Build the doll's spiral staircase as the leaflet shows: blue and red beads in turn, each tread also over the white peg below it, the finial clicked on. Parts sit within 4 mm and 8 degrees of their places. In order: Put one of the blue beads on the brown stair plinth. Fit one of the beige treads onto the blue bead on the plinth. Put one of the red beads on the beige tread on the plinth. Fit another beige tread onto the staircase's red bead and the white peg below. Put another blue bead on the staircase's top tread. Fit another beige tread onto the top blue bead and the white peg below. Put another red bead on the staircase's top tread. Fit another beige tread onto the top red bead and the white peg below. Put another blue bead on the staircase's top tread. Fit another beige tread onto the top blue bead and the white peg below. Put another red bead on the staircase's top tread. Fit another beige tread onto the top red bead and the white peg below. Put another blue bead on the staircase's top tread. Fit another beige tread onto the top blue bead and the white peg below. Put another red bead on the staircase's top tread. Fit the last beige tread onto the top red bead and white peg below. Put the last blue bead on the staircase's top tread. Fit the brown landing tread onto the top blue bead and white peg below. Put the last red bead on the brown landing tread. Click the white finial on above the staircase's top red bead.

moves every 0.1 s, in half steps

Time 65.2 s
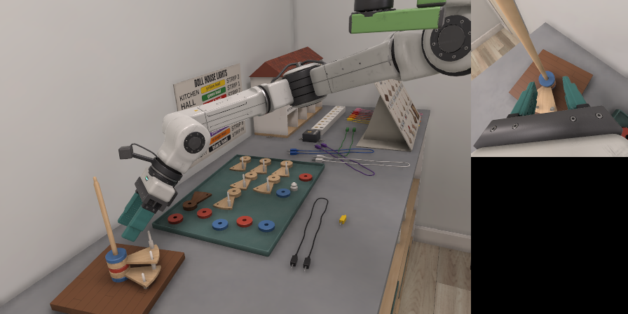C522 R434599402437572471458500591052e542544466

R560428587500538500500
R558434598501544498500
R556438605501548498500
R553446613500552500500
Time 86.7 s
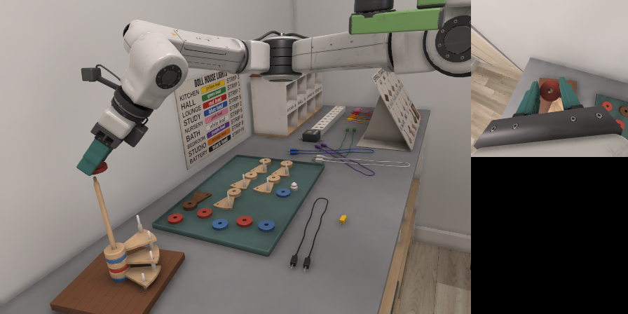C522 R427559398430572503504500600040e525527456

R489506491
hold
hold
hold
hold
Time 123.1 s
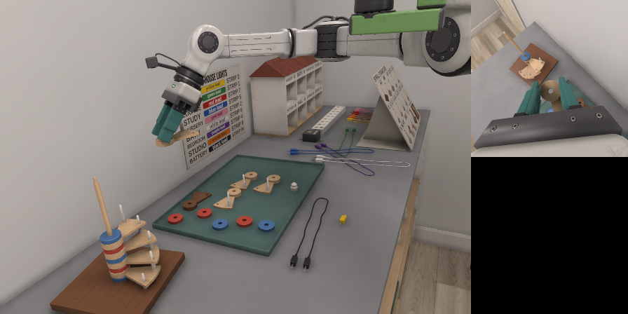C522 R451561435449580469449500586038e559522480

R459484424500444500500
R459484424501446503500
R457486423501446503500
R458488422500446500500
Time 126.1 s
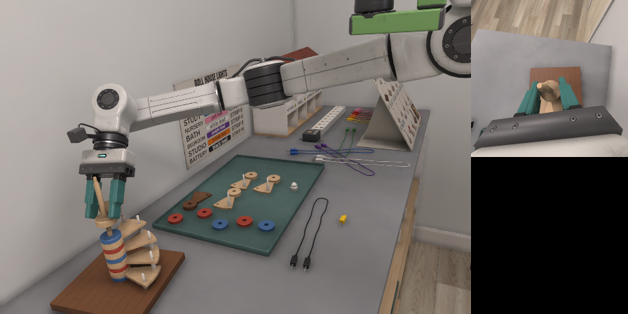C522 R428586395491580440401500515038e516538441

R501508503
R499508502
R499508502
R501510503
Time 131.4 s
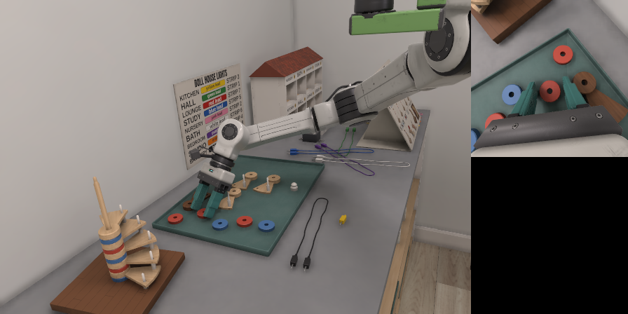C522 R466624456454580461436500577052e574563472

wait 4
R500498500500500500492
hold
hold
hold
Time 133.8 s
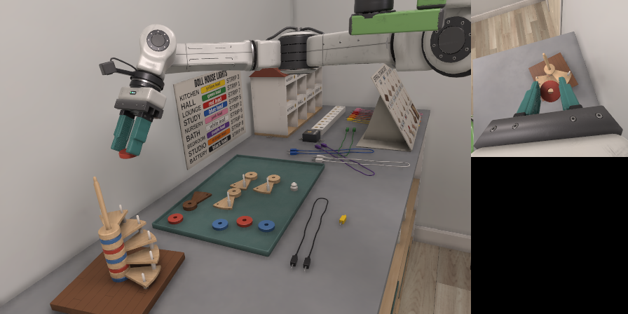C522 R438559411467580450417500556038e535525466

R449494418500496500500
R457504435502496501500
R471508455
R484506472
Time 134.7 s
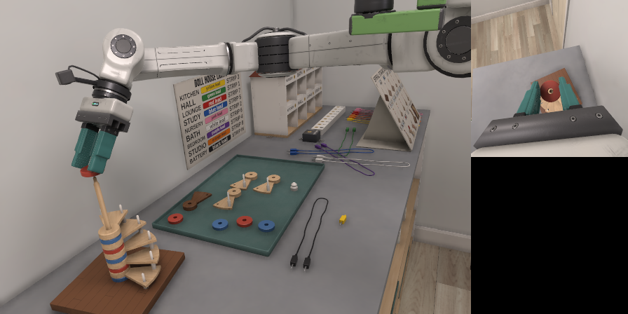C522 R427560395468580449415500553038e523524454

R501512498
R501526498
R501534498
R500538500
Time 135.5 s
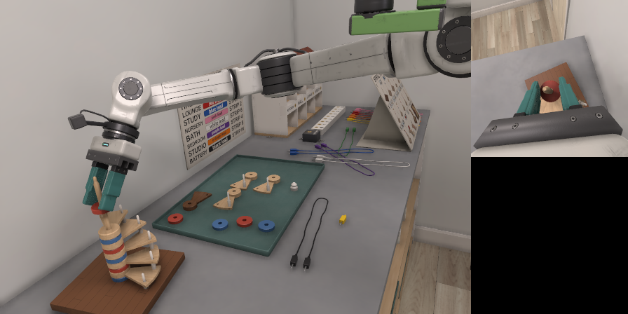C522 R427582395468580449415500553038e524535453

R500568500
R500546500500500500514
R500522500
hold
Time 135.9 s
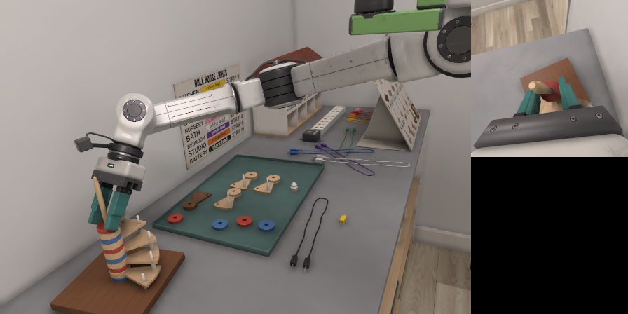C522 R427591395468580449415500553038e524541451

hold
hold
hold
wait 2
R511480513
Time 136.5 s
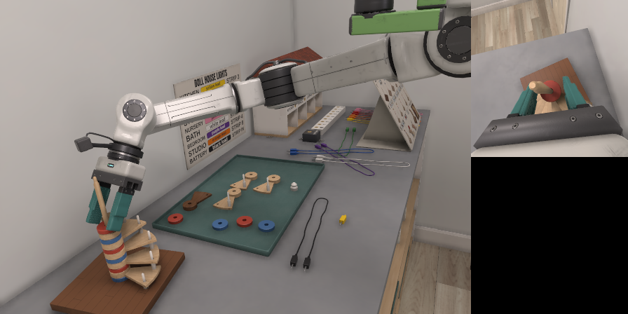C522 R427590395468580449415500553052e524541451

R523460532500502500500
R541450557500504500500
R558452574500506500500
R572464590500508500500
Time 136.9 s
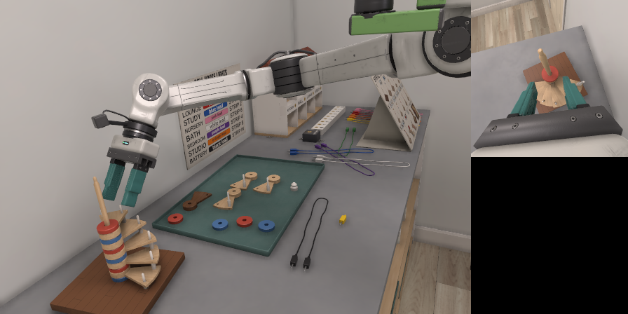C522 R435581406466580450417499556052e534537462

R580482596498508499500
R583498599498510499500
R586506598498512499500
R587514596498512499500
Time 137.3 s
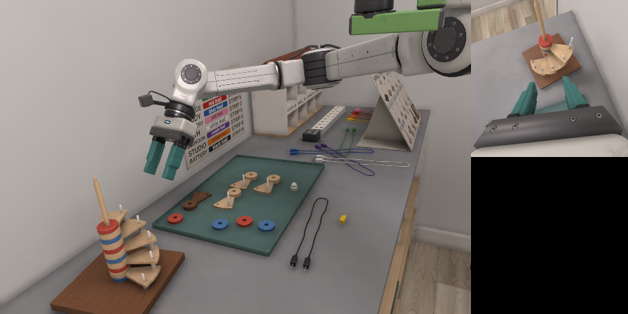C522 R453579427462580453422499562052e555538475

R585518595501510498500
R584522594501510498500
R584524594500512500500
R584528594498512499500
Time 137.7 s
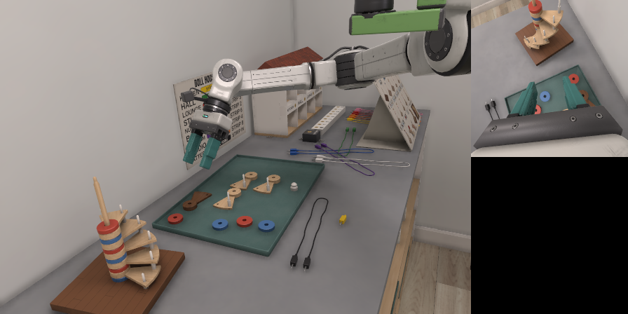C522 R471584448458580456427499569052e578542481

R584530594498512499500
R585532592500512500500
R585532592501512498500
R583536591501512498500
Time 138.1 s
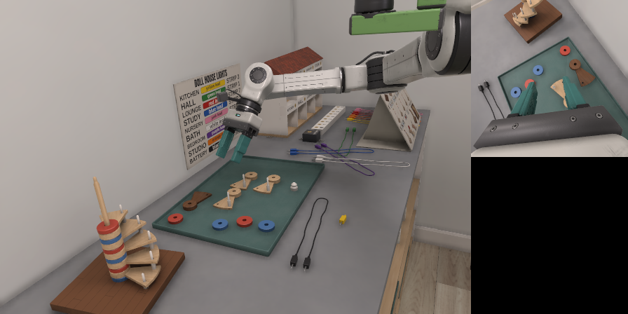C522 R489591468454580460434500575052e598546481

R581540590500510500500
R581542590500510500500
R581542588501512498500
R574544579501510498500
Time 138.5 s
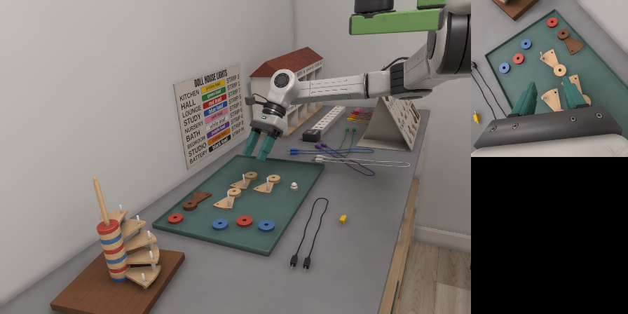C522 R507600487451580464441500580052e612551477

R561544569500508500500
R543540549
R528532528501504498500
R512518512501502498500
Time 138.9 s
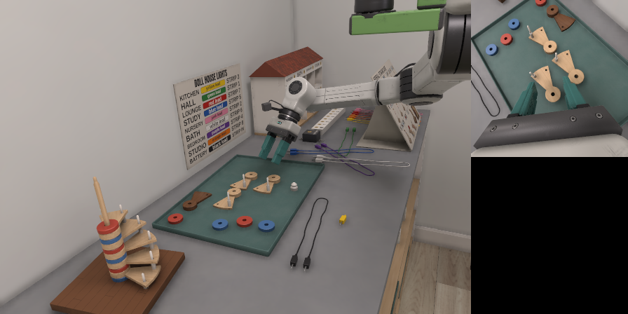C522 R517607498450579466444500583052e616554475

hold
hold
R500498500
hold
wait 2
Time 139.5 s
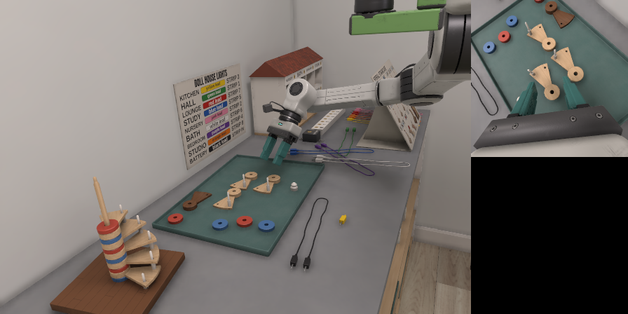C522 R518609499450580466444500583052e616554474

R503516499
R503534499
R503550499
R500552500
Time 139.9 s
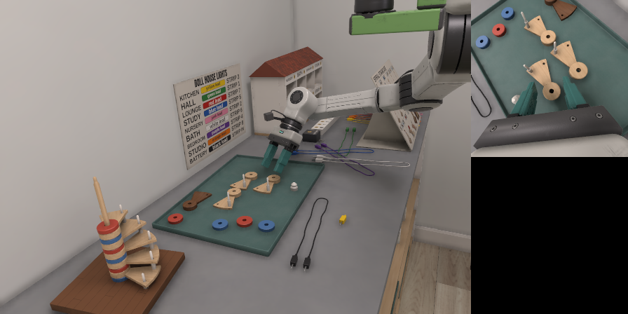C522 R518617499450580466444500583052e615557473

R500544500
R500530500
R500516500
hold
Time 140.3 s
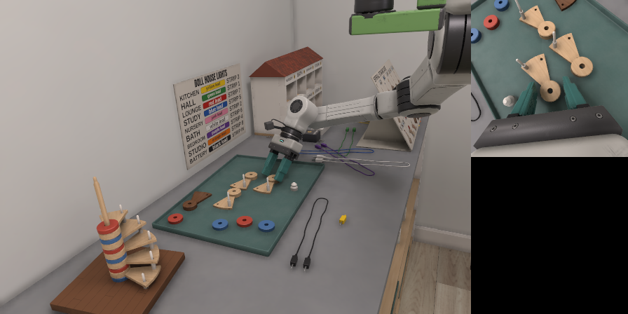C522 R518622499450580466444500583052e614561472

hold
R501498498500500500479
hold
R500500500
hold
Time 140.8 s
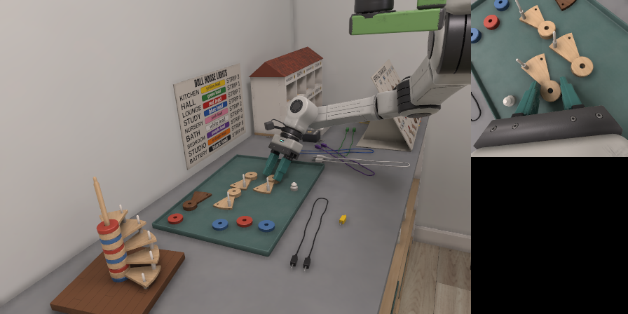C522 R518623499450580466444500583039e614561472

hold
hold
hold
R500498500500500500492
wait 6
R500476500
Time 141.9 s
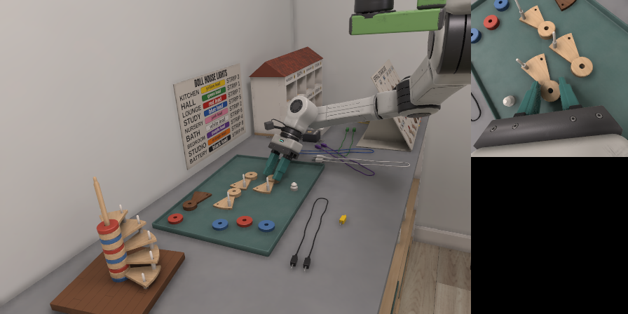C522 R518622499450580466444500583038e614561472

R500448500
R500416500
R499396497500502500500
R496382495500506500500
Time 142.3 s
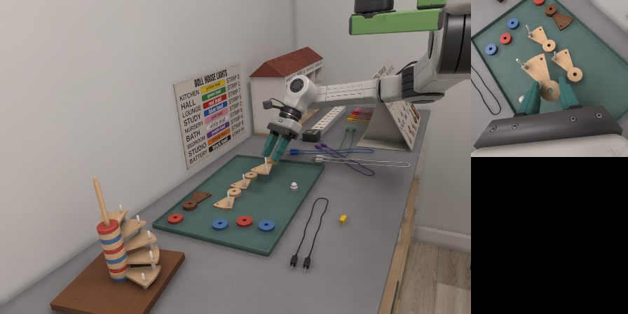C522 R518603499450580468445500584038e617553475

R492378490499512502500
R481378482499518502500
R472384472500524500500
R461392460498530499500
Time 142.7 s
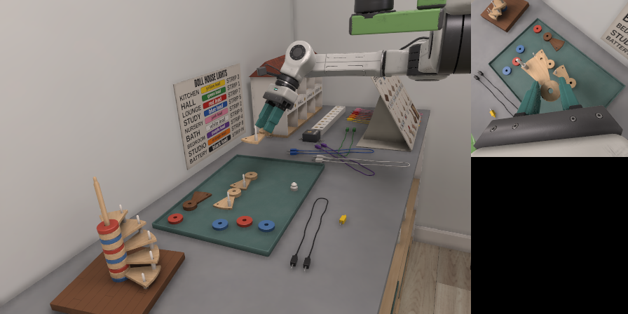C522 R513578494445580476459500591038e622540478

R451400450499536502500
R441414439499542502500
R436426432499544502500
R430438426500546500500e448412520
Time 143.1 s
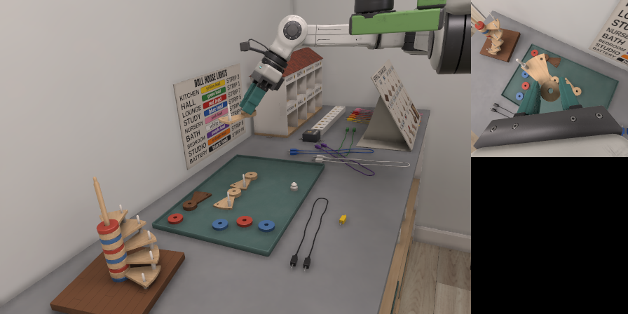C522 R502562482440580491484500599038e619523482

R428448422500548500500e426410519
R425458418497548501500e401408513
R424464417499548502500e380410505
R422472416500548500500e363416495
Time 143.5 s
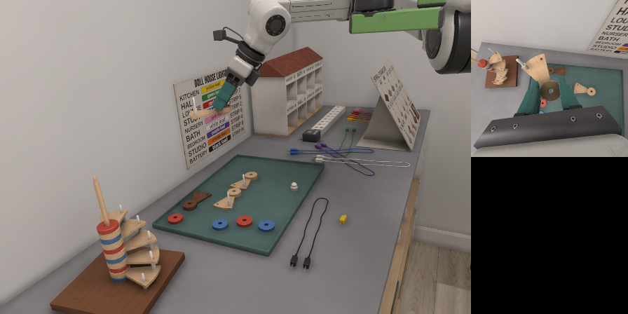C522 R484552463441580514523500597038e599504485

R422478416500548500500e348430482
R423484414500548500500
R421488413500546500500
R422494412500546500500
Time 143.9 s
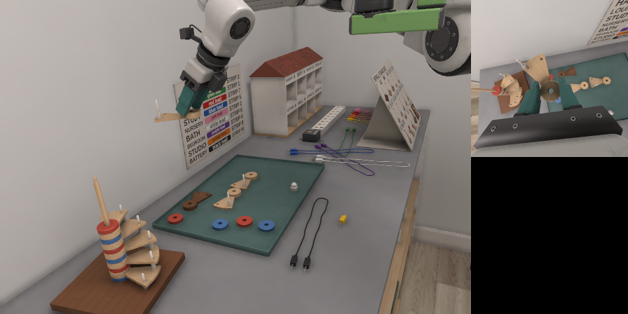C522 R467549444450580533555500584038e564492478

R424498413499546502500
R422504412499544502500
R422508412500542500500
R423512410500540500500
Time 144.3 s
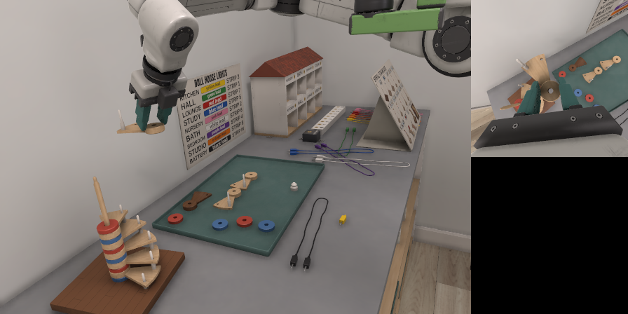C522 R452550428461580546577500564038e532491459

R425516411500538500500
R426522414502534501500
R431524417502530501500
R441524430499522502500
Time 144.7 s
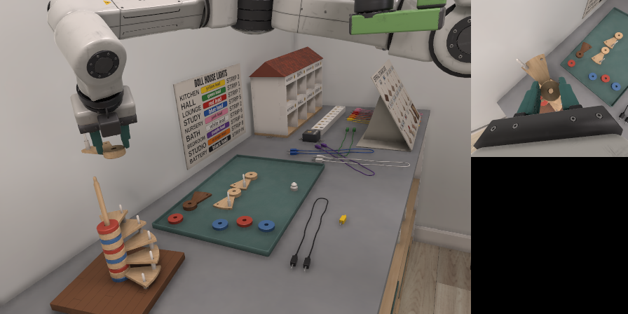C522 R436554409475580555591500542038e511497433

R453524446499514502500
R466518463
R479512476500502500500
R492506490
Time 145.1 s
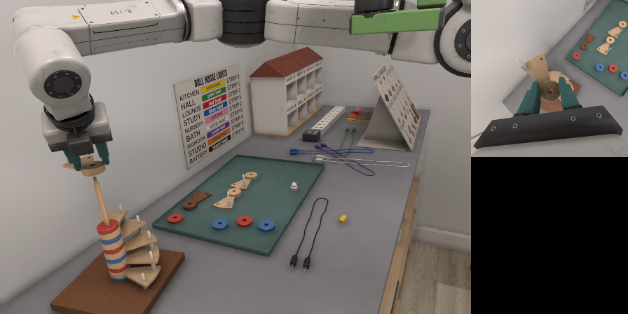C522 R428558400479580556594500535038e504502419

hold
hold
R500498500
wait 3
R500510500
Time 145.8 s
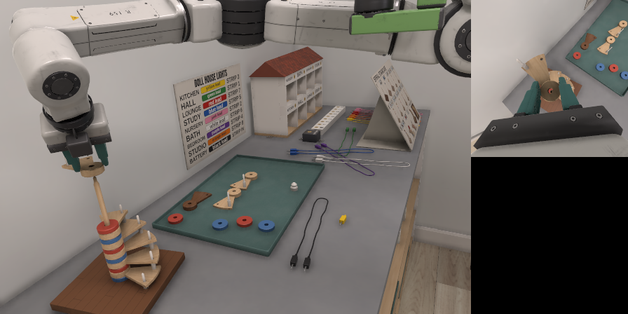C522 R428558400479580556594500535038e504502419

R500520500
R501526498
R501528498
R500538500
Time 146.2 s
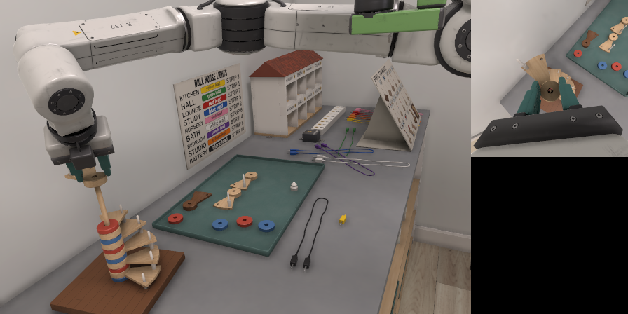C522 R428564400479580556594500535038e504505419

R500548500
R499556502
R499558502
R499546502
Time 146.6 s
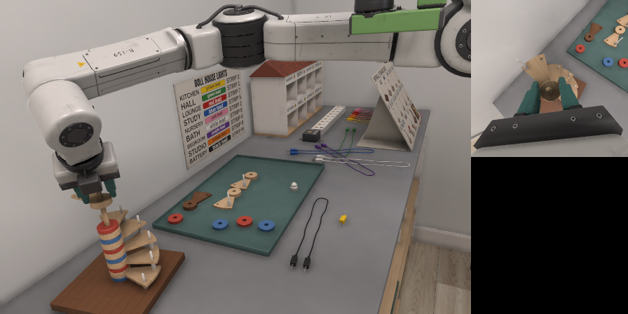C522 R428575400479580556594500535038e503511418

R499530502
R499514502
hold
hold
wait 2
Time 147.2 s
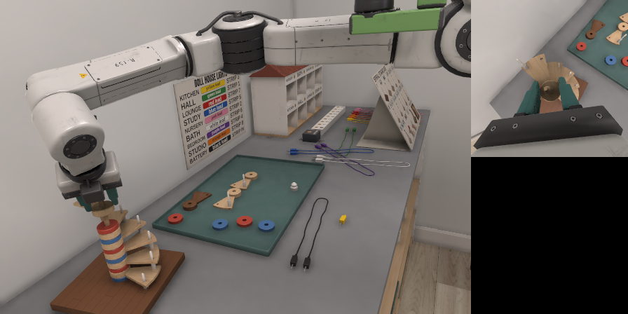C522 R428579400479580556594500535038e503513418

R498500503502502501500
R498502503
R498506503
R498510503499500502500
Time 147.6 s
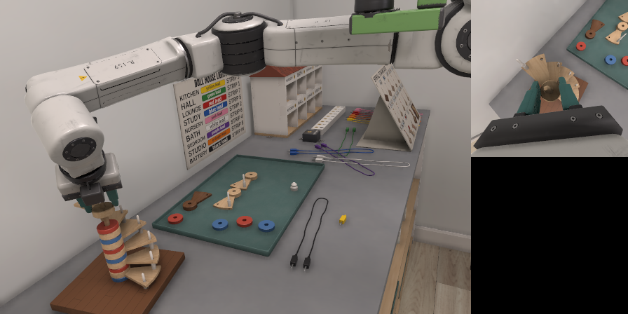C522 R428580400480580557594500534038e502514417

R498510503
R498510503
R498510503
R499510502
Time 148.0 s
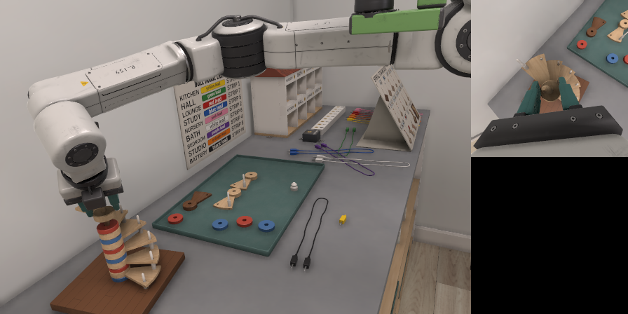C522 R428583400479580556594500534038e502515417

R499510502
R499510502
R499510502
R499510502
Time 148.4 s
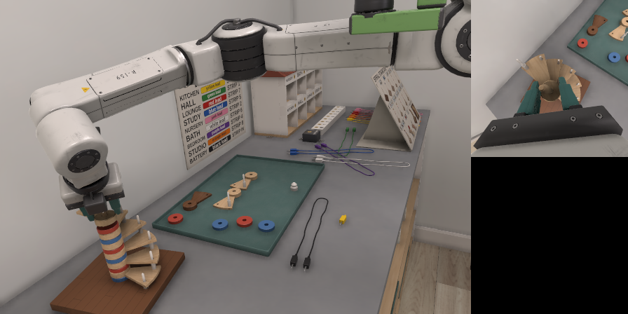C522 R428585400479580556594500534038e502517417

R499510502
R499508502500502500514
hold
hold
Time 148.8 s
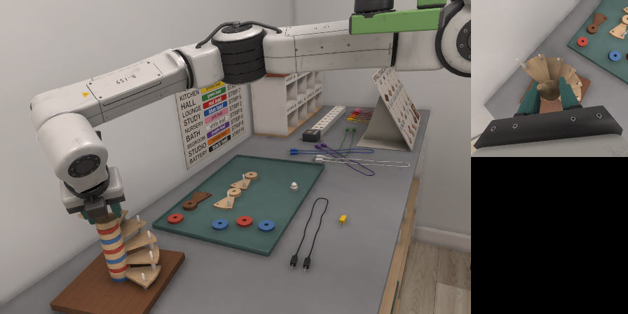C522 R428587400480580556594500534039e502518416

hold
hold
hold
hold
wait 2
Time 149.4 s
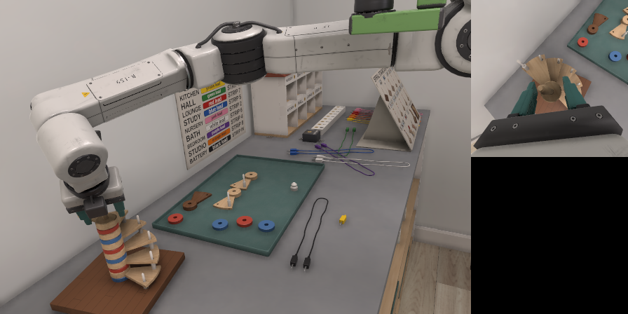C522 R428587400480580556594500534052e502518416

R507480488
R517460475
R541448473500496500500
R570450484500492500500
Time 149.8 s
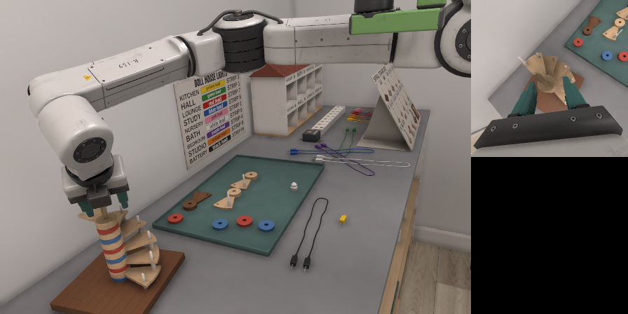C522 R434578396478580556593500536052e503513418

R592470510500490500500
R603496534500488500500
R605518551501486498500
R603526557501486498500
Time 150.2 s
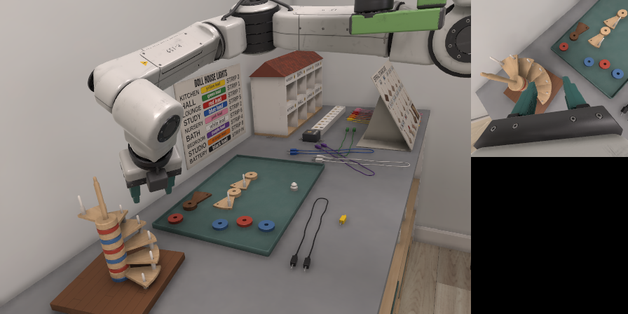C522 R455578403472580554589501545052e511507437

R600534559501488498500
R598538563499488497500
R595542564499488497500
R592544564500488500500
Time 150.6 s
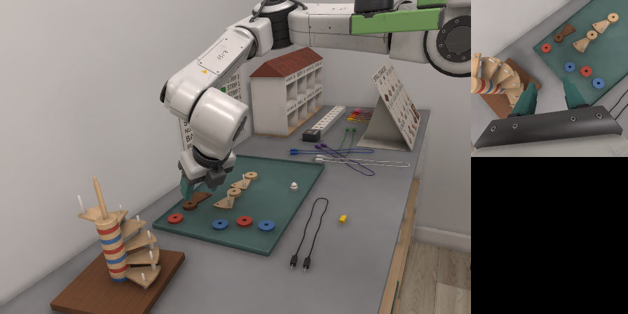C522 R473585415468580551585500552052e523507455

R591548561500488500500
R590548563500490500500
R587552561499490497500
R584554559499490497500
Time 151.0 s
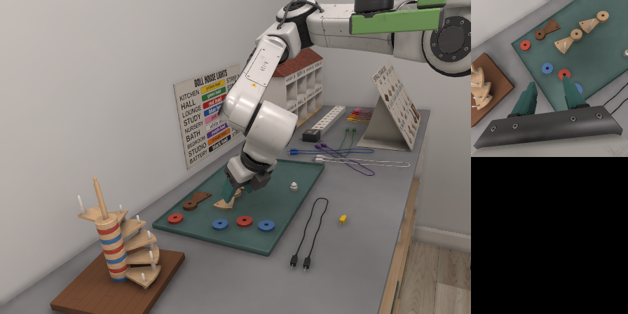C522 R495597430464580548580500560052e539510468

R575552554500492500500
R561548546500492500500
R542542532e535514519
R525532517500498500500
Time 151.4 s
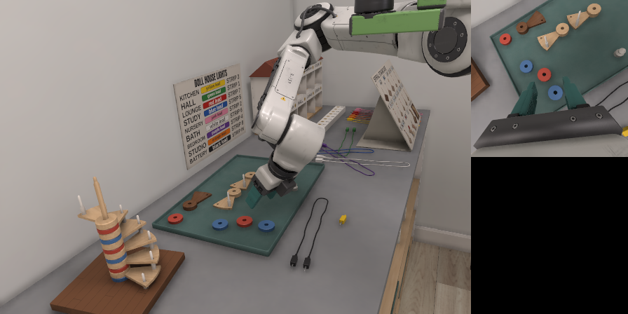C522 R506607438461580546577500564052e551513476

R512516507
R503504502
R500500500
hold
hold
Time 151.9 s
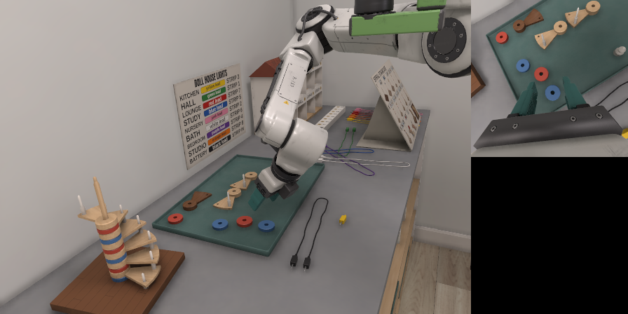C522 R507609439461580546577500564052e552514477

R501518498
R501538498
R501554498
R501558498e487544490
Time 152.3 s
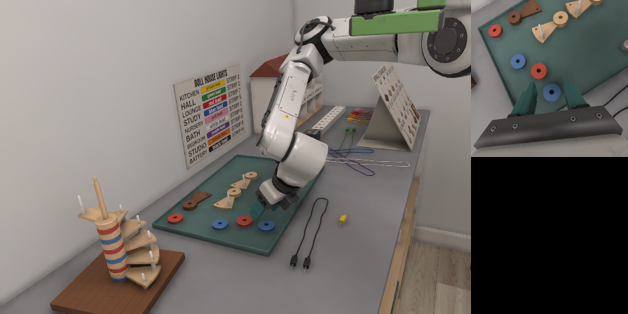C522 R507616439461580546577500564052e551521476

R501550498e491534495
R501534498
R502518501
R500504500
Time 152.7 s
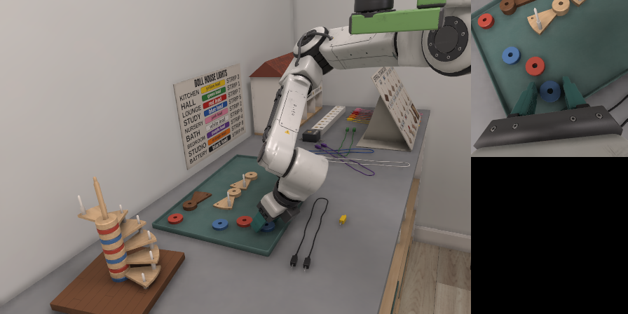C522 R507624439461580546577500564052e550527475

R500498500
R500498500500500500479
hold
hold
hold
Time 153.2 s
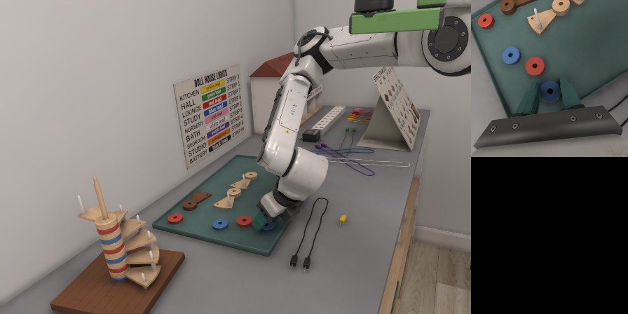C522 R507624439461580546577500564038e550527475

hold
hold
hold
R500500500500500500492
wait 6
R500476500
R498448499500498500500
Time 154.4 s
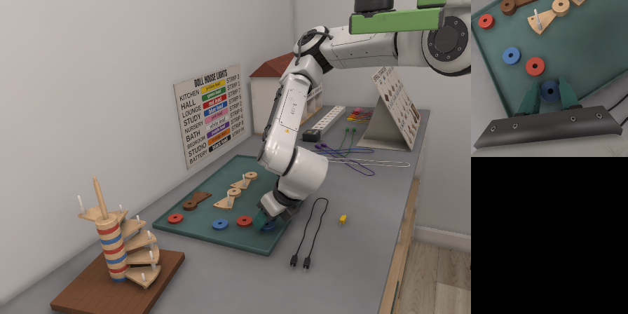C522 R507622439461580546577500564038e550526475

R491418495500496500500e500430504
R480400490500492500500e497414498
R460392481500484500500e495404492
R444396473500478500500e494406487
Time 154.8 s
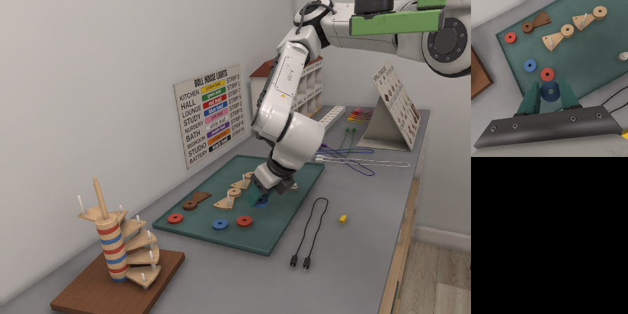C522 R503602436458580543572500569038e550508475

R430402465500472500500e491410480
R423410461500468500500e491418476
R416414457500466500500
R411420454500466500500e496468488
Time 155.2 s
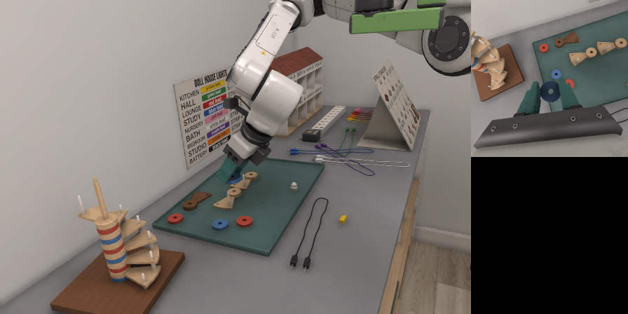C522 R489584429451580535558500582038e548490470

R407426454500466500500e492486490
R405432453499466502500e486502492
R400438450499466502500e477514491
R400446449499468502500
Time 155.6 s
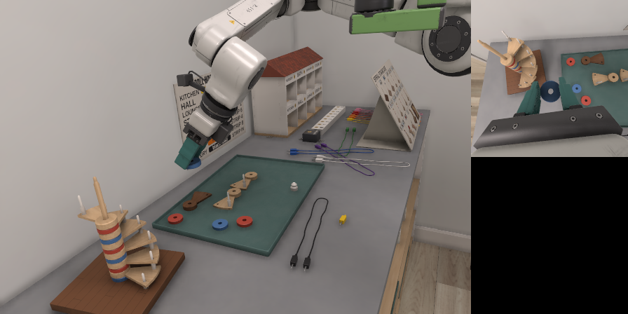C522 R469569419444580521535500593038e545490468

R396452447499468502500
R395460446500470500500
R394472448500474500500
R398482448499478502500
